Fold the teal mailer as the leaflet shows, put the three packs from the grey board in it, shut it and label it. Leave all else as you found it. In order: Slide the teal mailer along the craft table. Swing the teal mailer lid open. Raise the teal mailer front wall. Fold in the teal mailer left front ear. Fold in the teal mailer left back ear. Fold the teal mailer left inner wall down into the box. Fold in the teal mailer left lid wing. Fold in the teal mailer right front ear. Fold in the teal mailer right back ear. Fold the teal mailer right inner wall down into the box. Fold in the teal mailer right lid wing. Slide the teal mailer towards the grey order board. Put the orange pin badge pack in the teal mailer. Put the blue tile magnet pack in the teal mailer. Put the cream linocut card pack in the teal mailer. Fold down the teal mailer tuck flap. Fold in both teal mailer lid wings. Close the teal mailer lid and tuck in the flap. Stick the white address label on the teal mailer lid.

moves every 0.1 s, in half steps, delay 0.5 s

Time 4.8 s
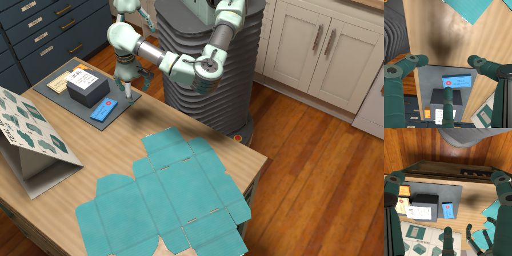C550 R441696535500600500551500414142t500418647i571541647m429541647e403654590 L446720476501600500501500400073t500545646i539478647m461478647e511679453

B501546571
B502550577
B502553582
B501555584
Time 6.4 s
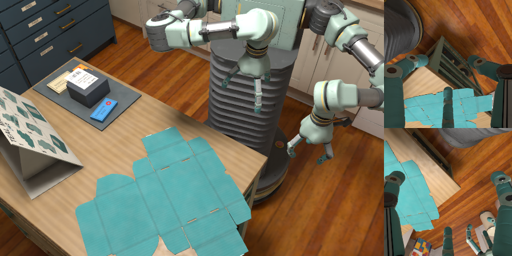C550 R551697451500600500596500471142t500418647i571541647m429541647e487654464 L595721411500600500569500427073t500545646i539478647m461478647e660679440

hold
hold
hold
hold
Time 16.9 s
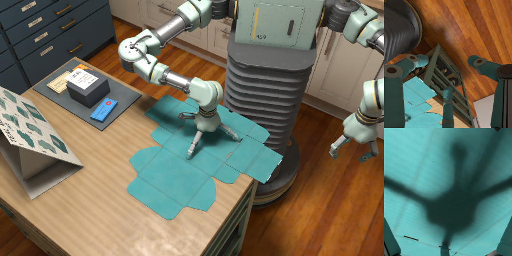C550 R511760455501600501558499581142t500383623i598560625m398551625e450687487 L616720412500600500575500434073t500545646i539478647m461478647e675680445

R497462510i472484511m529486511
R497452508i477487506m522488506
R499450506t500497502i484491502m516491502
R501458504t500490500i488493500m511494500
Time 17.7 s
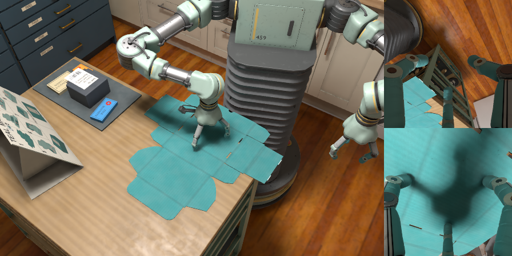C550 R511751456500600500561500580117t500428647i555532646m444532646e449682486 L616720411500600500575500434073t500545646i539478647m461478647e675680445

Rt500508500i498499500m502499500
Rt500514499i499500500m501499500
Rt500513498 B499500497
Rt500517499i502501500 B495501487
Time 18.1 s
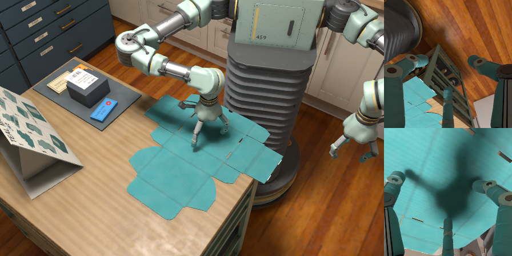C550 R511748456500600500561500580104t500418646i543524646m457525646e449680486 L616720412500600500575500434073t500545646i539478647m461478647e675679445

Rt500517500 B489503471
Rt500514500 B482505454
Rt500513499i483490496m517491496 B477506441
Rt500502500i500500501m500501500 B474507432
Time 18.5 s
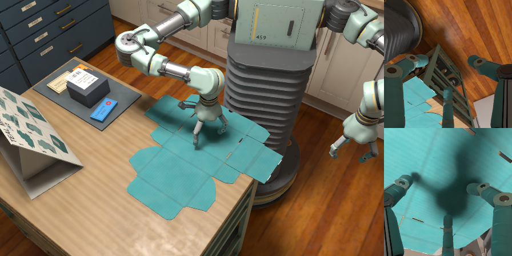C550 R511748456500600500561500579086t500435647i538522646m461522647e449680487 L616720412500600500575500434073t500545646i539478647m461478647e675680445

Rt500501500m497502500 B472508426
R500500500i509505502 B472508425
B473508429
B477507437
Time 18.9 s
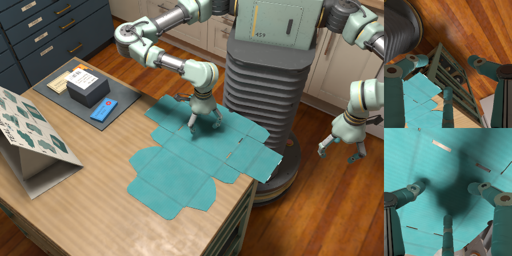C550 R505748470500600500569500572071t500454647i537521646m464521646e446680508 L604720413500600500567500426073t500545646i539478647m461478647e667679440

B481506448
B486504463
B492502480
hold
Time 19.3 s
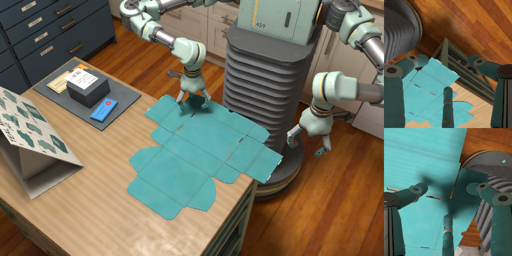C550 R497748497500600500583500556073t500455647i538522647m462523646e447680545 L582720421500600500551500414073t500545646i539478647m461478647e649680434

hold
hold
hold
hold
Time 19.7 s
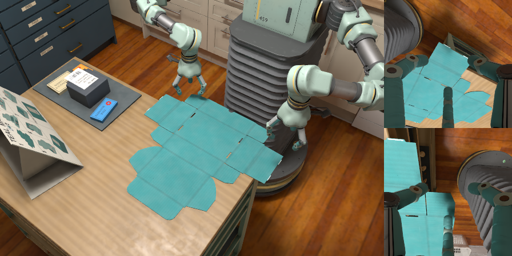C550 R495748511500600500589500546074t500455647i539522647m461523646e451680565 L571720427500600500540500409073t500545646i539478647m461478647e639680432

R534494481489518495500 L486504488502490514500t500495501i496502500m504502500
R565490457481538491500 L468512470506480527500
R592488437474554485500 L451520454509472539500t500499500i499501500m501501500
R603486429471560482500 L447522449510470545500t500493498i490506498m510506498
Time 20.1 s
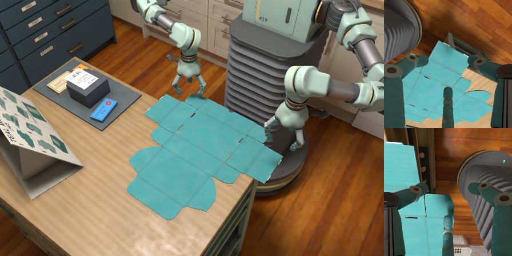C550 R495748511500600500589500546074t500455647i539522647m461523646e451680565 L571721426500600500541500409073t500545646i539478647m461478647e639680432

R607486429469560480500 L447522451512470547500t500499500i498501500m502501500
R607486429468560476500 L447522451512468547500t500499500
R608486431470560474500 L447522453514468546500
R600486434474558471500 L445522451516470546500i502499500
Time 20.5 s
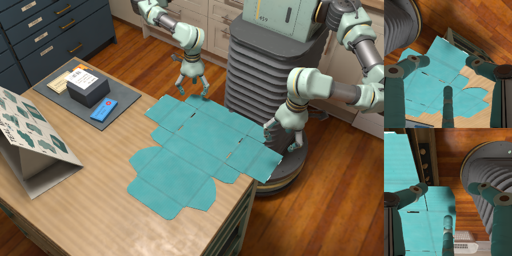C550 R504747504504599491596499529074t500455647i539522647m461523646e453684561 L566722422486599503549509413067t500541647i536479647m464479647e640685432

R574490452481542478500 L445522451518472546500
L445524449518472546500
L445524451520472544500
L445524453522474543500
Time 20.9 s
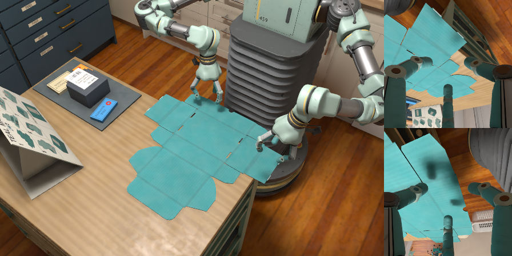C550 R519745493509596475600491501074t500455647i539522647m461523646e458694551 L558726415465593505557526422061t500539647i533481647m467481647e640696435

L445522453524474543500
L445524451526476545500
L443524451528478545500
L443526451528480545500
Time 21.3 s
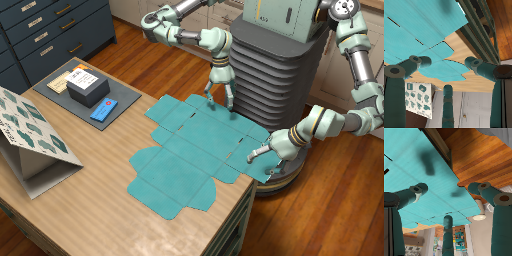C550 R528744487512593465597482484074t500455647i539522647m461523646e463700544 L548729406442581508559548435063t500539647i534480647m466481647e637707438

L443526451530480544500
L445524455528482543500
L461516469520486532500
L478508485
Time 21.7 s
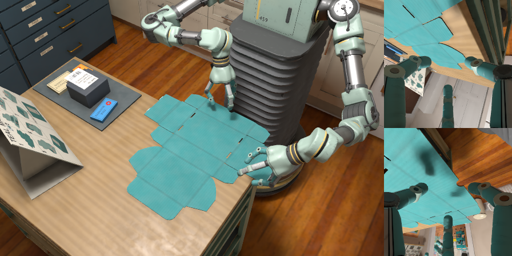C550 R528744487512593465597482484074t500455647i539522647m461523646e463700545 L539733399424564510552570451063t500539647i534480647m466481647e630716442

hold
L498496500
L500496502500500500500
hold
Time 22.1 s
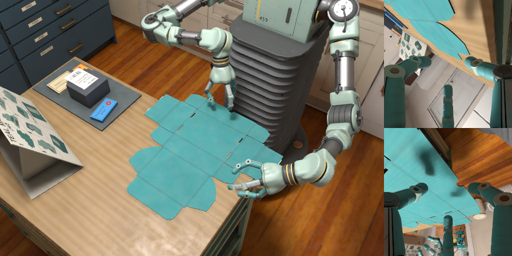C550 R528744487512593465597482484074t500455647i539522647m461523646e463700545 L530737391410543510538587468063t500539647i534480647m466481647e620720444

hold
hold
hold
hold
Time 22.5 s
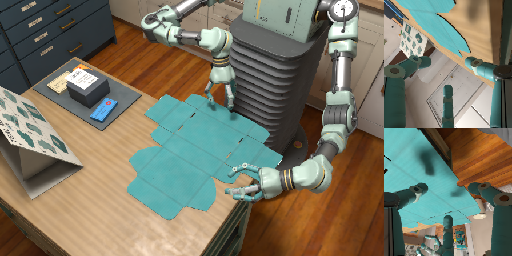C550 R528744487512593465597482484074t500455647i539522647m461523646e463700545 L529737390409540509536588470063t500539647i534480647m466481647e619721445

L503494504
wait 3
R498512502 L499508504
R498528502 L497522506
R499540504 L493532509
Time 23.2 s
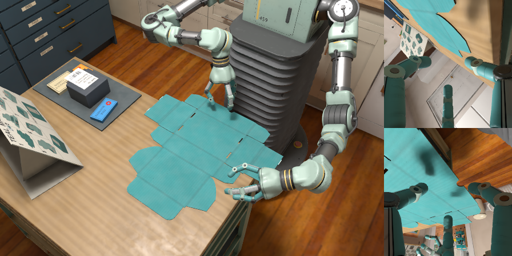C550 R528744487512593465597482484074t500455647i539522647m461523646e463700545 L529737390409541510536588470063t500539647i534480647m466481647e619721445

R501544504 L493534509
R501538504e504522512 L495524507
R500532502e503518510 Le484504504
R501528504e501516510
R501526504e505518507 L501500504
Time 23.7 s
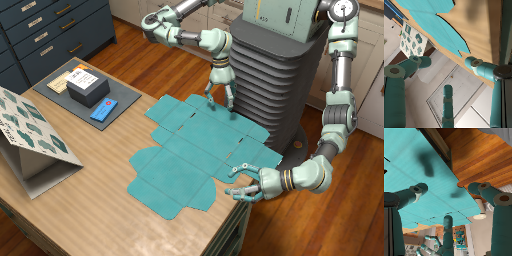C550 R528747487512593465597482484074t500455647i539522647m461523646e463702546 L529739390409540510536588470063t500539647i534480647m466481647e618721445

Re503512506
R500508502
hold
hold
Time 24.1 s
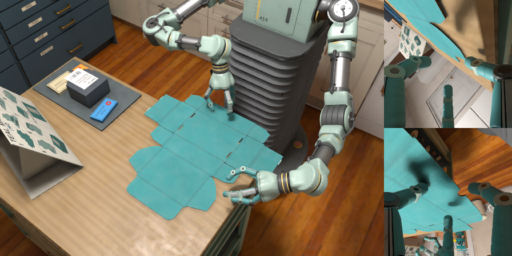C550 R528753487512593465597482485074t500455646i539522647m461523646e464706547 L528743391409540510536588470063t500539647i534480647m466481647e617723446

hold
Rt500504500i496498499m503498500 L482496517
Rt500512500i489494499m510494500 L466496529
Ri489494500 L449496541
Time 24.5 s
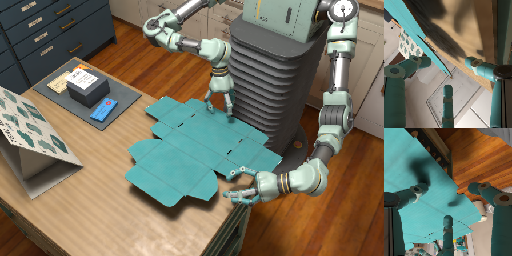C550 R528756487512593465597482484074t500455646i539522647m461523646e464707548 L528743391409540510536588470063t500539647i534480647m466481647e617723446

Rt500512500i490494500m510494500 L443496544
Rt500512500i490494500m510494500 L441496544
Rt500512500i490494500m510494500 L443496544
Rt500512500i490494500m510494500 L442496546
